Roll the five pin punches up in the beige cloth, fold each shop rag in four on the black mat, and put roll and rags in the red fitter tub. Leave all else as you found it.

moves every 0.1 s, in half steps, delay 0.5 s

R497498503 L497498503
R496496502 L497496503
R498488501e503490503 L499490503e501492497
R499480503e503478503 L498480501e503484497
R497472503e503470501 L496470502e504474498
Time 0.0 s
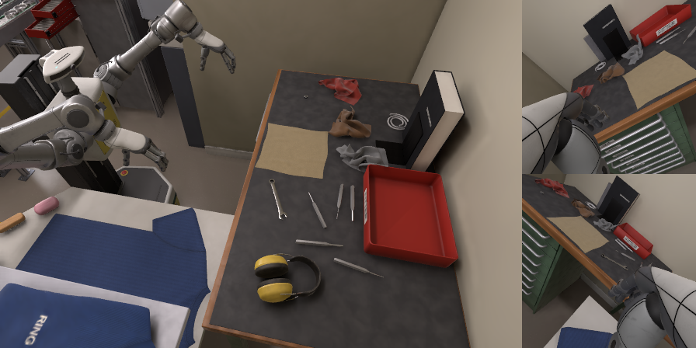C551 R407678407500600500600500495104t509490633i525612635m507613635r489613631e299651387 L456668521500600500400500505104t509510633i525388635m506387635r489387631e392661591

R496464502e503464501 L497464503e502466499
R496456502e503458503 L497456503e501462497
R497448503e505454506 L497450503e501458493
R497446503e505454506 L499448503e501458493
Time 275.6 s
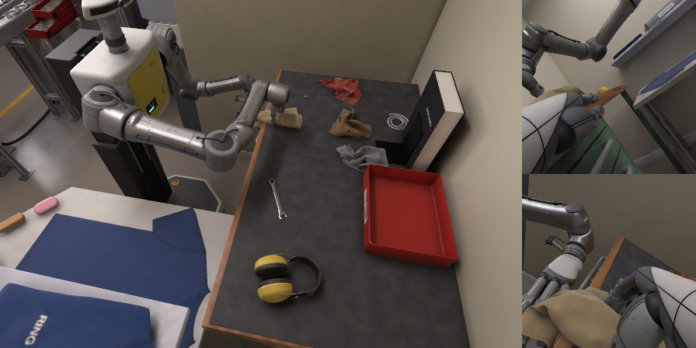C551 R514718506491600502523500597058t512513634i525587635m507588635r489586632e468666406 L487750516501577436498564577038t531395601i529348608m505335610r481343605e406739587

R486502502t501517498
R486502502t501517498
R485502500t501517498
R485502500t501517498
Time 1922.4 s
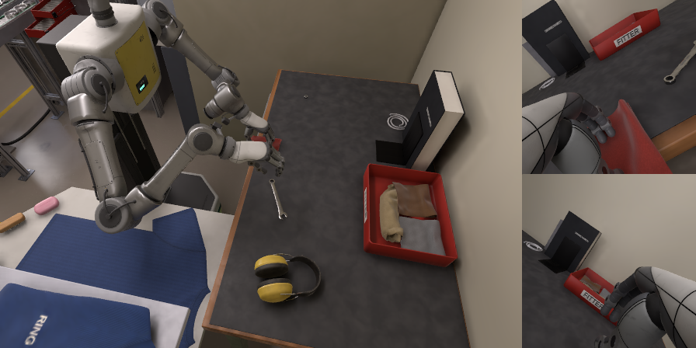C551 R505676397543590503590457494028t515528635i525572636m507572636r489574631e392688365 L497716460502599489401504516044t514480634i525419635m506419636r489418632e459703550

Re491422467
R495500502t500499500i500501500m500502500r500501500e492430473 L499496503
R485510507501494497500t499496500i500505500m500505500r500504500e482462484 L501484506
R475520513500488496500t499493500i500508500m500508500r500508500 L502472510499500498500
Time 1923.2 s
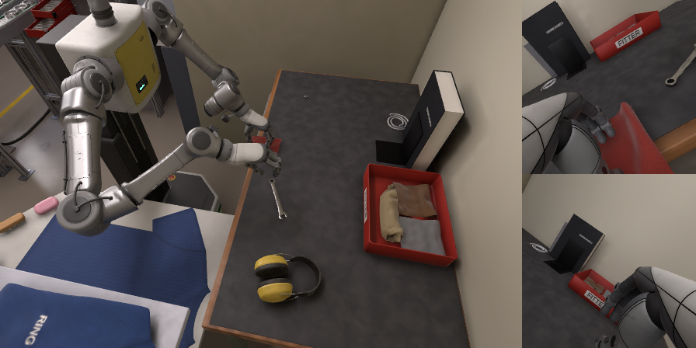C551 R504677397544590503590456496029t515528635i525573636m507573636r489574631e384660349 L497714461502599489401503516044t514480634i525419635m506419635r489418632e459702550

R472522535499500494500t498489499i500511500m500511500r500511500e483530510 L516474539499502494500
R470520536499500494500m500507500r500507500e485542516 L517474543501502493500
R473520537501502493500e486554522 L518476544500502491500
R475520538501502493500 L518478544500502491500
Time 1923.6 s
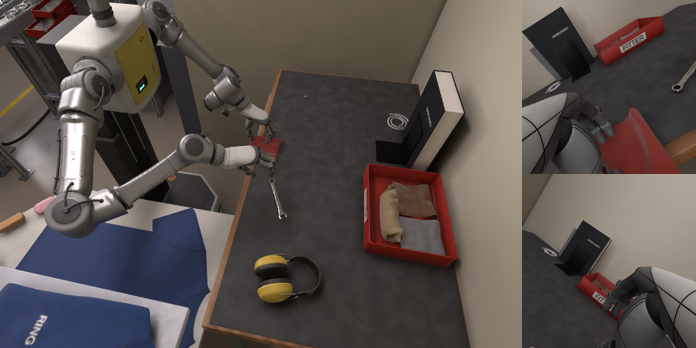C551 R498683402548588507588452502052t513517635i525585636m507585636r489586631e377665350 L499708464504599489402506517044t514480634i525419635m506419635r489418632e461701553

R476520539501502493500 L517478543498502492500e507486543
R476520539501504493500 L516476541498502492500
R478518539501504493500 L517476538498502492500
R478520539499502494500 L518478536498502492500
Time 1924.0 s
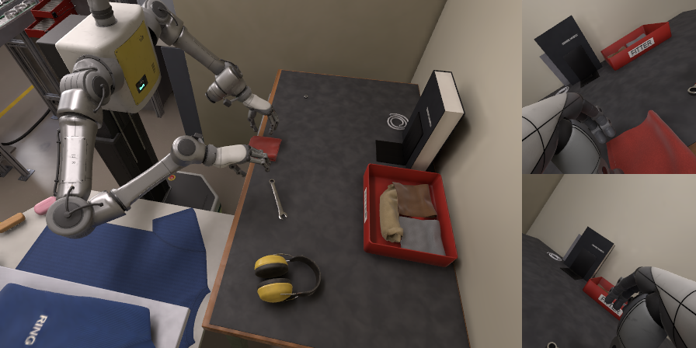C551 R492687408552585507585448503076t511505634i525597636m507597636r489598632e373674353 L503703473509599489402511518044t514480634i525419635m506419635r489418632e463699561

R476520539498500492500 L518480534500502491500
R477516541500500491500 L516480535500502491500
R478516543501500493500 L518480534499502494500
R478518543501500493500 L518480534498502495500
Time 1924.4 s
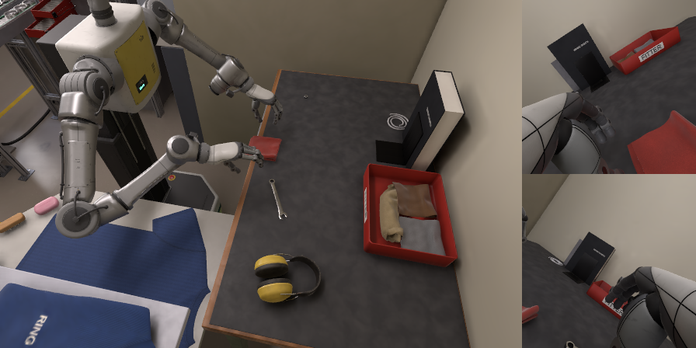C551 R487692416557582507582443500077t511504634i525598636m507597636r489598632e370686360 L507698481515598488403517520044t514480634i525419635m506419635r489418632e464697570

R479518545500500491500e485542540 L519480533499502494500
R479518545500498491500e485538540 L520480535498502492500
R481516544500498491500 L519480533498502492500
R483516545501498493500 L519480533499500494500e500484533
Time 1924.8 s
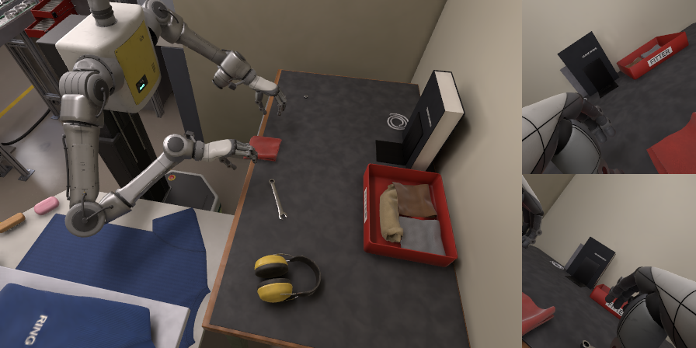C551 R483696425562578506578438499077t511504634i525598636m507597636r489598632e366697369 L511694488521597487405523521044t514480634i525419635m506419635r489418632e464695577

R485516544501498493500 L520478530498500495500e502482532
R484520542500498491500 L520480530498502495500
R488520541500498491500 L520480530499502494500
R490518540500496491500 L520478530498502492500
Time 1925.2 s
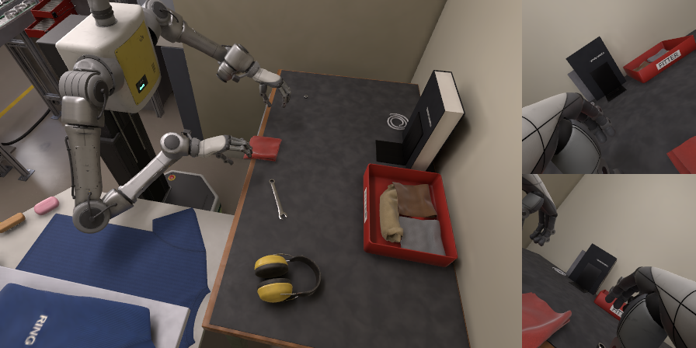C551 R478700435567574507574433500077t511504634i525598636m507597636r489598632e361706378 L517689496526596486407529523044t514480634i525419635m506419635r489418632e463693584

R493520538500496491500 L522478529498502492500
R496522535500498491500 L522480529499502494500
R500522533502500490500e484522547 L522478529499500494500
R503520530502500490500e486520546 L523476527497500493500
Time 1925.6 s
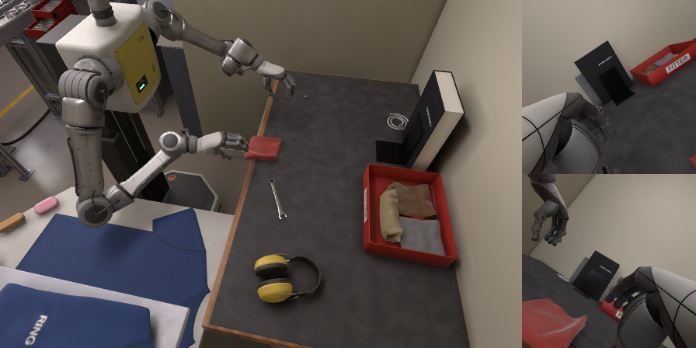C551 R476704443571570507570429500077t511504634i525598636m507597636r489598632e357714389 L521685502529594484408532523044t514480634i525419635m506419635r489418632e463689591

R504524529502498490500 L523476527498502492500
R504524529502498490500 L523476527498502492500
R505526526499500489500 L525476526498500490500
R507526525499502489500e487516559 L527474525498500490500
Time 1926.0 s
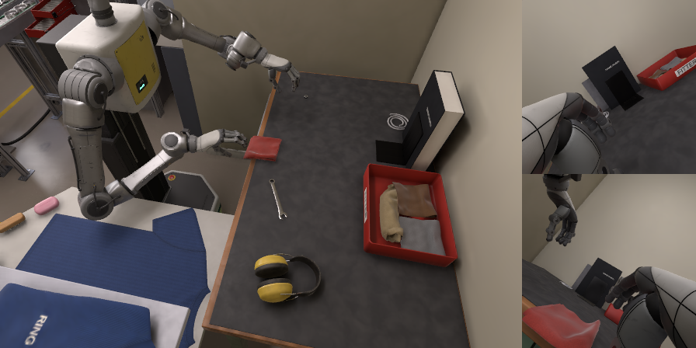C551 R475708451576565508565424501077t511504634i525598636m507597636r489598632e352719399 L527681508533593484410537524044t514480634i525419635m506419635r489418632e462686597

R507528525502500490500 L526474523498502492500
R508530523502500490500 L526474523498502492500
R510528517501500493500 L524476520498502492500
R508522514501498493500 L518480516499500494500
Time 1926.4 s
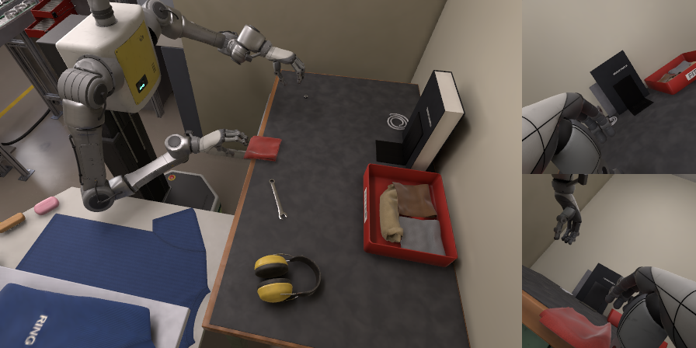C551 R477713458580559509559419500077t511504634i525598636m507597636r489598632e348723412 L533676514538591482413542525044t514480634i525419635m506419635r489418632e461684601

R507514510 L513484509498500496500
R503510507501500497500 L509488505498500496500
R502504504501500497500e508500498 L502492505
hold
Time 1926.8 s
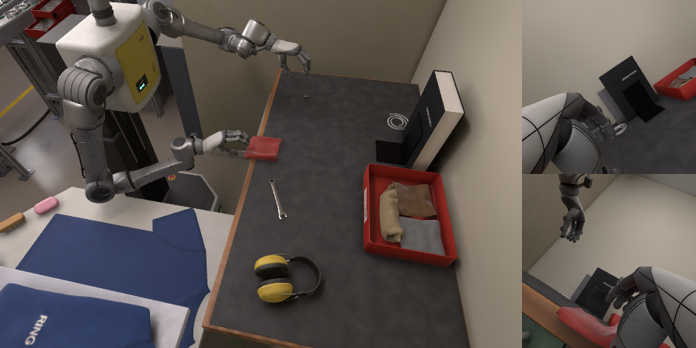C551 R479719463584553508553415499077t511504634i525598636m507597636r489598632e348725418 L539671519544588480416547525044t514480634i525419635m506419635r489418632e461681605

R497498499
hold
hold
hold
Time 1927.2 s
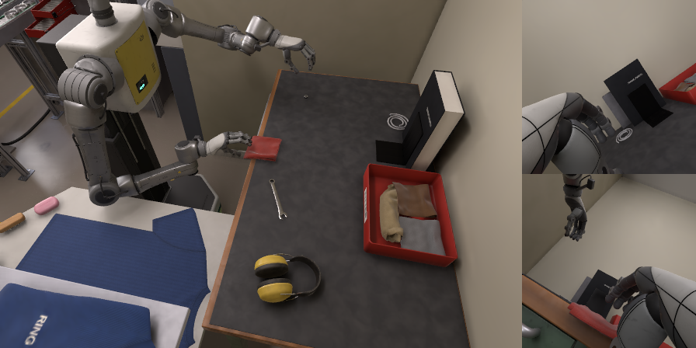C551 R481722465586550509550414499077t511504634i525598636m507597636r489598632e352725415 L543668521546586480417550525044t514480634i525419635m506419635r489418632e461680606

L497498497
R499500498
hold
hold
hold
